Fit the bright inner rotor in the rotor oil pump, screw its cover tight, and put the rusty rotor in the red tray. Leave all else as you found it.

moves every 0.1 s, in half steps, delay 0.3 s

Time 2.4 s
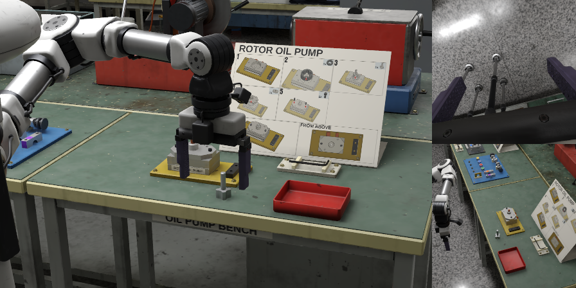C521 R496630547501600500588500453110e423576602

hold
B504501500
B515502500
B530505501
B544507501
B554509501
B559509501
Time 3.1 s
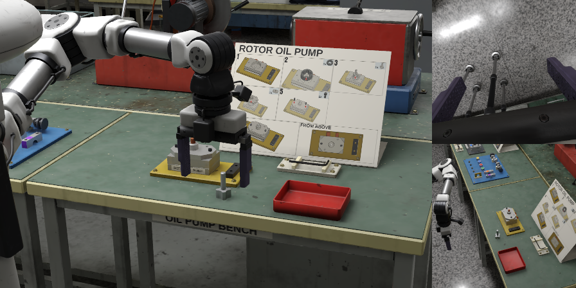C521 R497630550501600501588500453110e424576604

B560509501
B555509501
B546508501
B534506500
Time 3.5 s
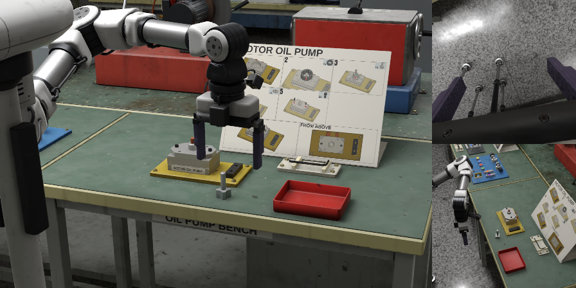C521 R503630570501600500588500453110e430576624

B520503500
hold
hold
hold
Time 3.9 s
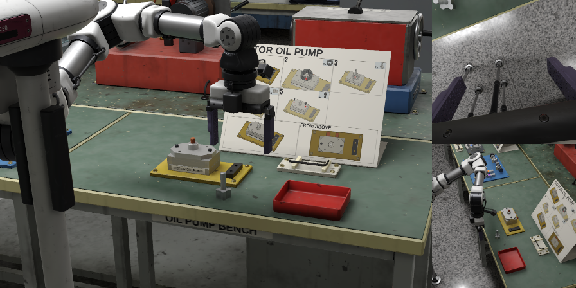C521 R510630591501600500588499453110e437576644

hold
hold
hold
hold
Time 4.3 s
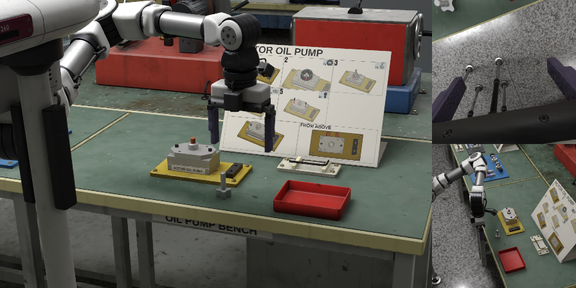C521 R510630591501600500589500453110e437576645

R496502515500500500460e496522511
R493504532500498500460e488540521
R485508558500496500460e468540526
R481510577e447528524
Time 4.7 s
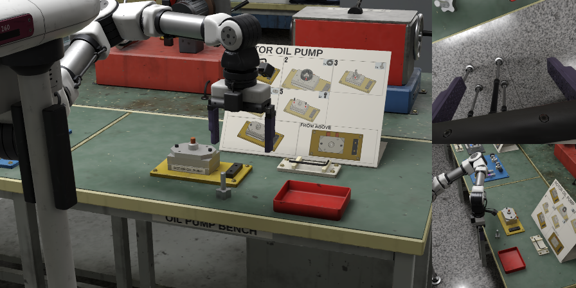C521 R510630592501600500588500453110e437576645

R476512595500496500500e435516521
R475512602e430502515
R475512607500496500500
R474512605500494500460
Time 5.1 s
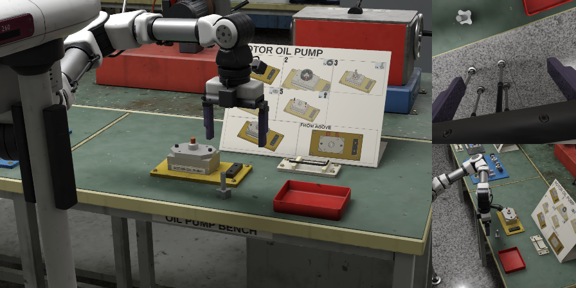C521 R507632605501600500589499455110e431584650

R474514605501494502460
R476514604501496502460
R476514604500496500460
R474514605500494500471
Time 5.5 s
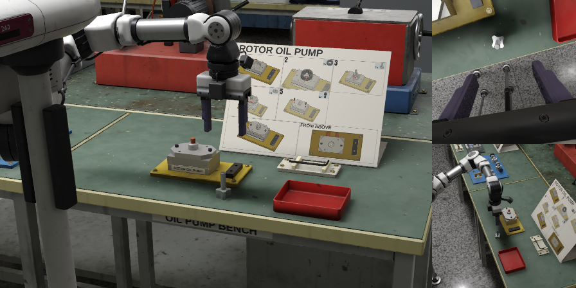C521 R502634627501600499591499458066e416586654

R476512600
R478514590503496501500
R484524569
R488536550502496499500
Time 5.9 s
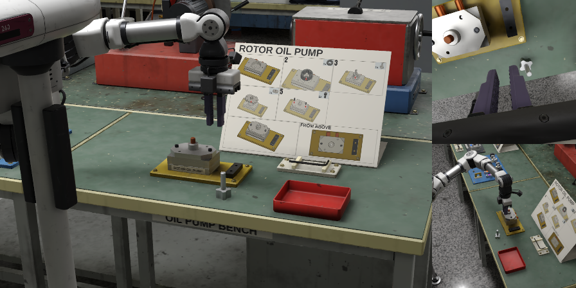C521 R496637649500600499592500462015e407590655

R495538527
R498532510500498500500
R499518503
R500506500
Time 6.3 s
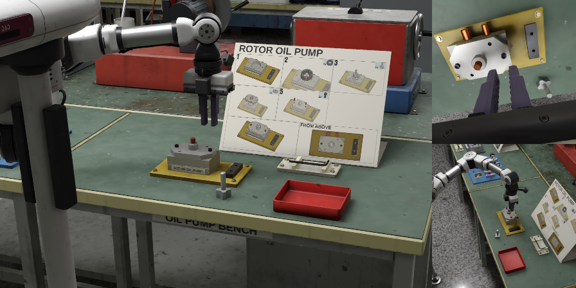C521 R494642662500600500593500463015e403594656

hold
hold
hold
hold
R504514503
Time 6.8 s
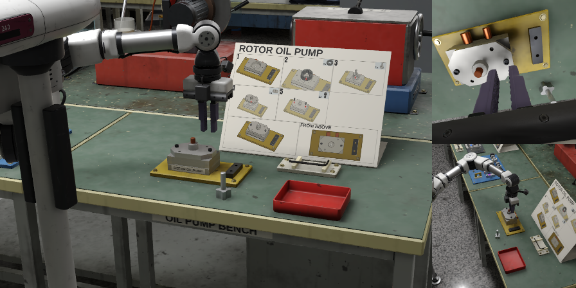C521 R493646664500600500593500464015e403596656

R508530507500502500500
R509546509
R507552510
R505542506
R503530501
R505514497
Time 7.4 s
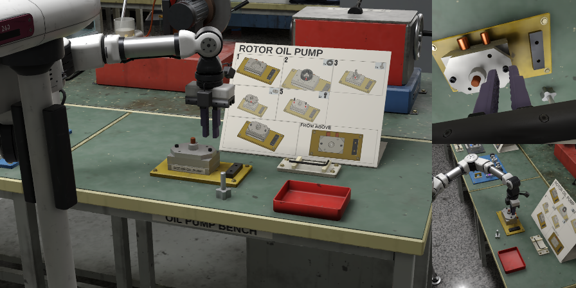C521 R494652665500600500593500463015e404599656

R509506491
R500500471
R486500451
R474500455
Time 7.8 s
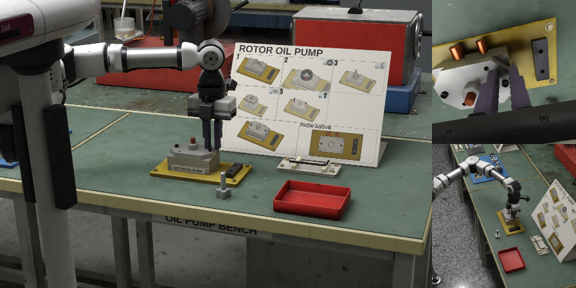C521 R495658665500600500593500463015e405602657

R474498488
R491500528
R511500548
R526500541
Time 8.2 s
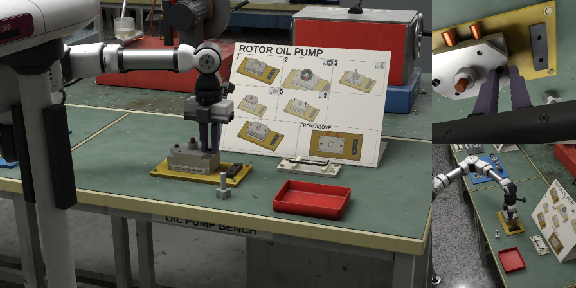C521 R493659659500600501593500463015e402602657

R526502508501500502500
R510500469
R488498450
R475498456
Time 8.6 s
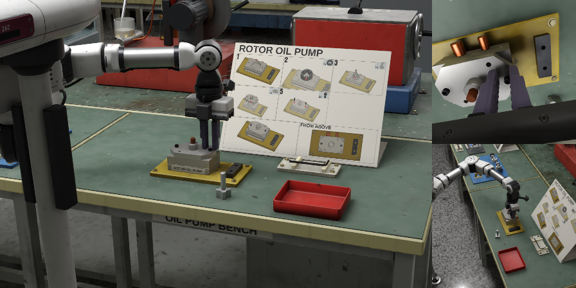C521 R494658665500600500593500463015e404602657

R476498491
R492500530
R512500550
R525500539
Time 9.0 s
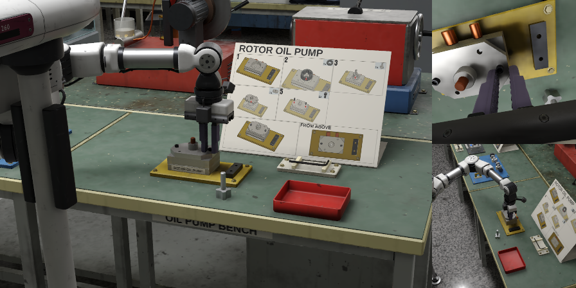C521 R493658660499600501593501463016e402601657

R525500506
R509498467
R488498450
R476498458
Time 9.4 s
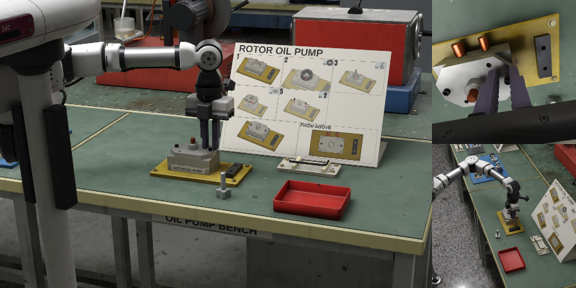C521 R494658666500600500593500463015e404602657

R476498491
R491500528
R511502548
R525502539
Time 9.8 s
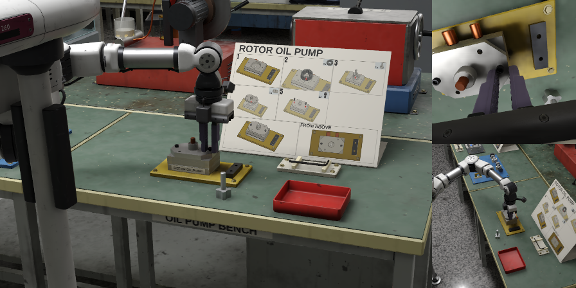C521 R493658659500600501593501463015e402601657

R526502508
R510498469
R486496451
R476498458
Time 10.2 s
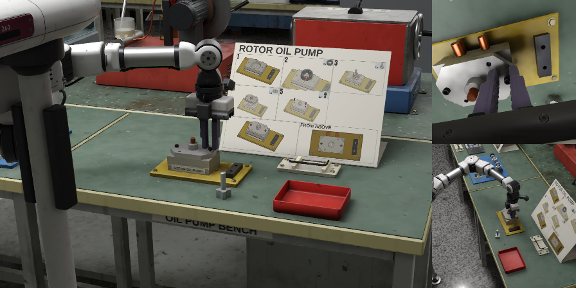C521 R494658665500600500593500463015e404601657

R476498491
R492500530
R512500550
R525502539
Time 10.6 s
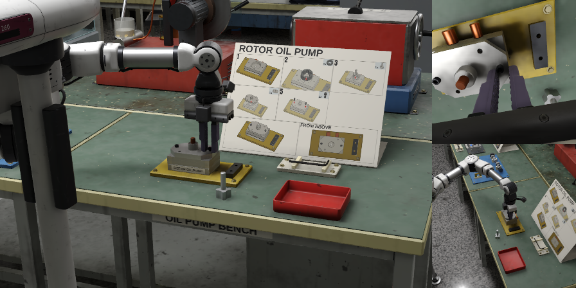C521 R493658659500600500593500463015e402601657

R524502504
R510498469
R489498452
R478498462
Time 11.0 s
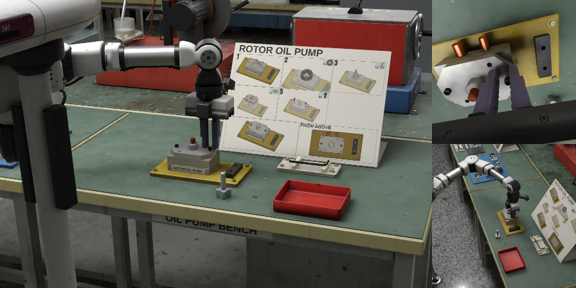C521 R494658666500600500593500463015e404601657

R477498493
R492500530
R510500550
R517502536
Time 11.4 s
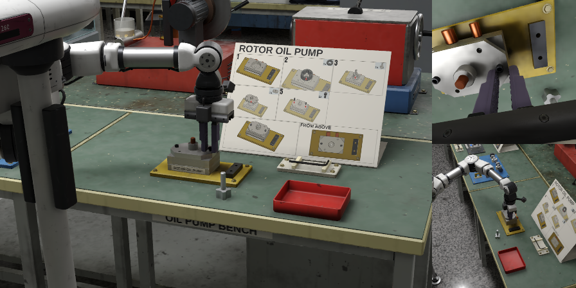C521 R493658659500600500593501463015e402600657

R514502511
hold
hold
R501500502
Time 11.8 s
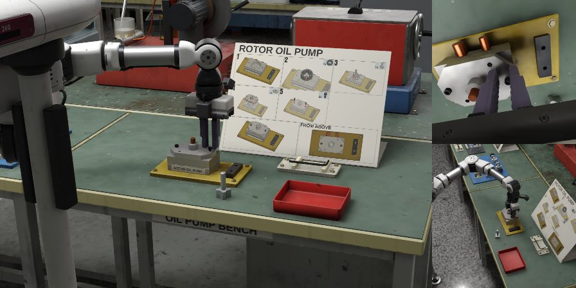C521 R494658666500600500593500463015e404601657

hold
R500496500
R500480500
R500464500
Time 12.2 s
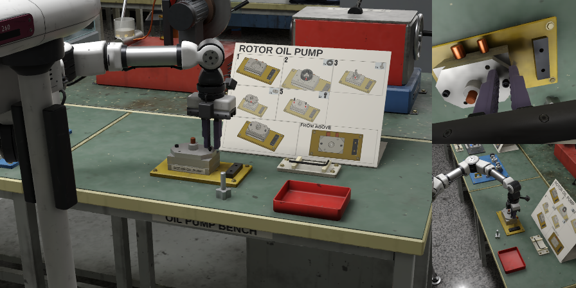C521 R495658665500600500593500463015e405601657

R495456503
R485458505
R467470513
R451486518
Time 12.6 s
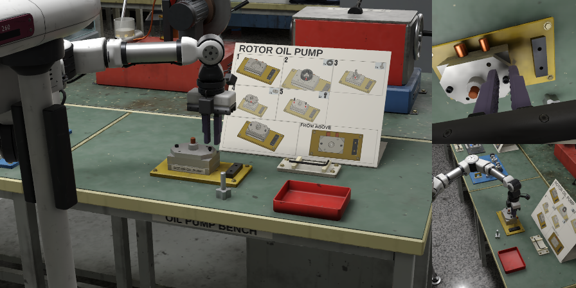C521 R495654666500600500593500463015e405599657

R435494526
R428500529
R437508525
R454518519
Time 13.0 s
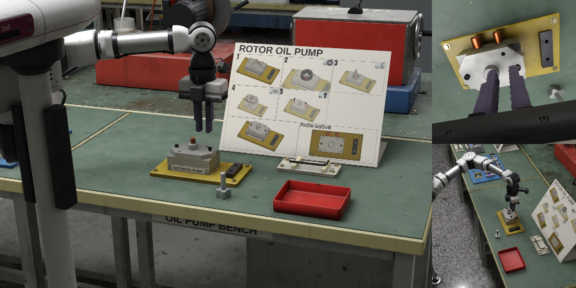C521 R489648668500600500593500463015e399596656

R474534510
R486548504
R496546502
R500534500
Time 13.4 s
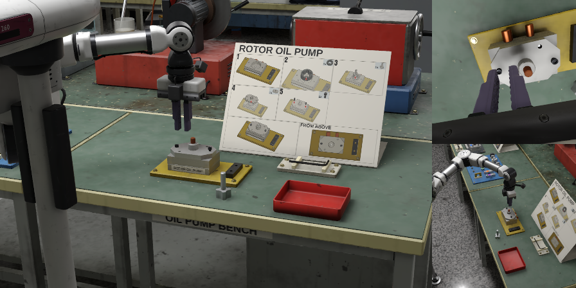C521 R476649673500600500593500463015e387597654

R507518497
R511506490e508510503
R499500470
R484498452499500498500
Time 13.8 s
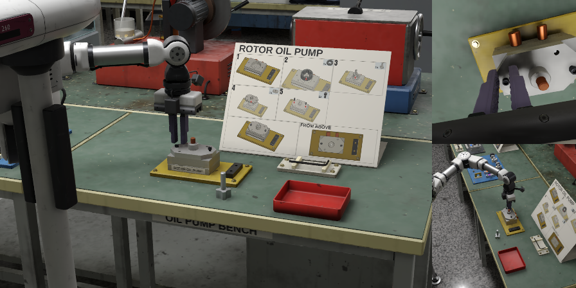C521 R474657674500600500593500463015e386601654

R476498454
R477498489
R492500530
R512502550
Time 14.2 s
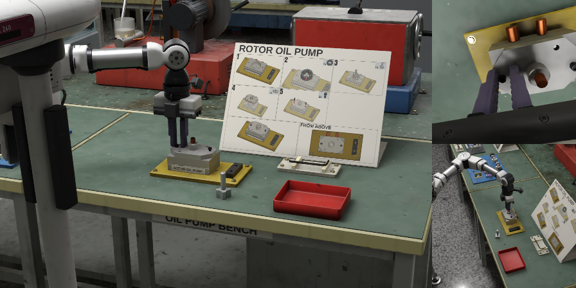C521 R473659670499600501593501463016e384602654

R523500536
R524500504
R510498469
R489498452
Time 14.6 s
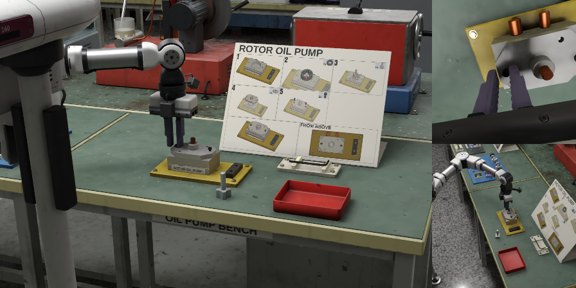C521 R472658672500600500593499463016e383603653

R476498458
R478498490
R492500530
R512502550
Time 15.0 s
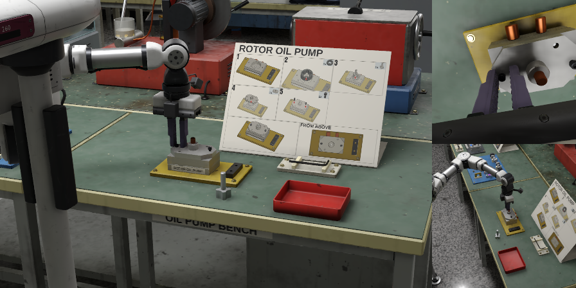C521 R473658670500600501593501464016e384602653

R523502536
R525500506
R510498469
R489498452
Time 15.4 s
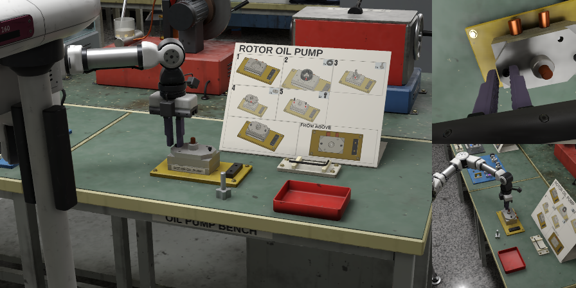C521 R472658672501600499593499463016e383603653

R478498457
R478498490
R491500528
R511500548
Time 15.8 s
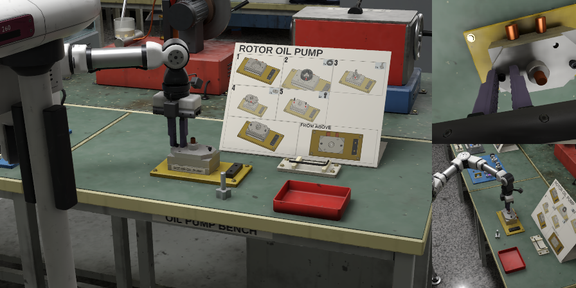C521 R473658670500600501593501464016e384602653

R524500537
R525500506
R510500469
R488498450
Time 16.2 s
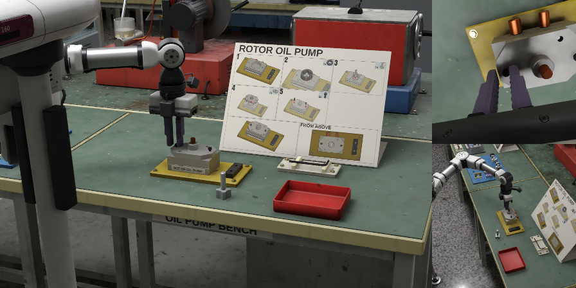C521 R472658672501600500593499463016e383602653

R475498456
R478498490
R491500528
R511502548
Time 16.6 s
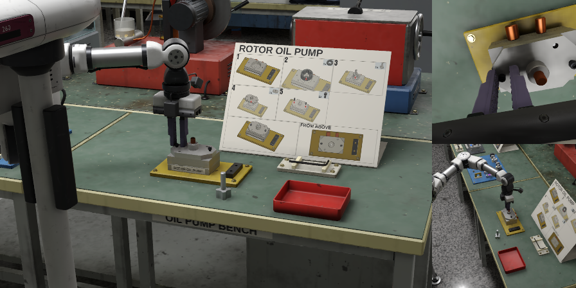C521 R473658670500600501593501464016e384602653

R524502537
R525502506
R510498469
R488498450
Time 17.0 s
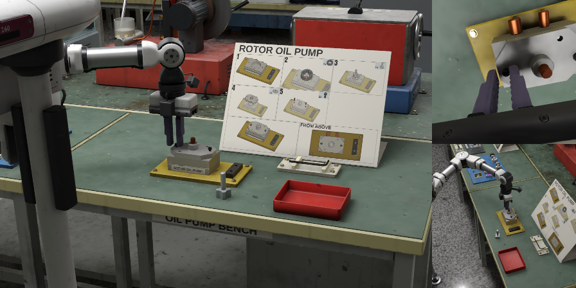C521 R472658672500600500593499463016e383602653

R478498457
R477498493
R492500530
R509500549
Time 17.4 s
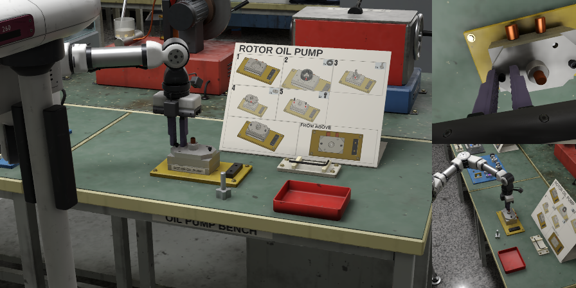C521 R473658669500600500593500464016e384601653

R517500536
R514500511
R510500498
R504500498
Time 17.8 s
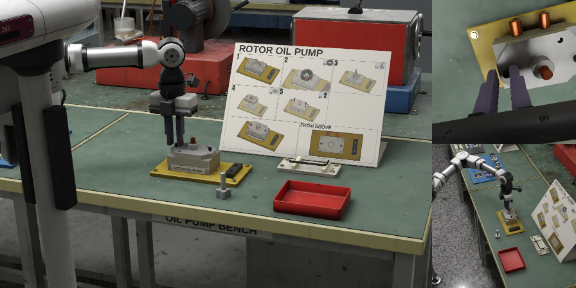C521 R472658672501600500593499463016e383602653

hold
hold
R500482500500500500522
R500462500
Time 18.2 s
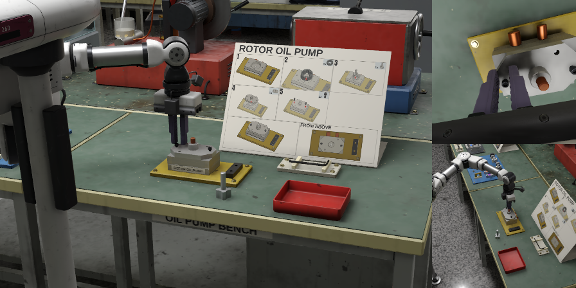C521 R474658674500600500593500463015e385602654

R504452498
R509456491
R525468482
R534484473
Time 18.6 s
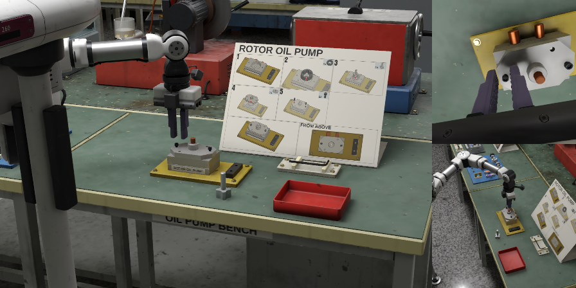C521 R474652674500600500593500463025e386600654

R537502470
R532516474
R521534484
R509548491e510530507
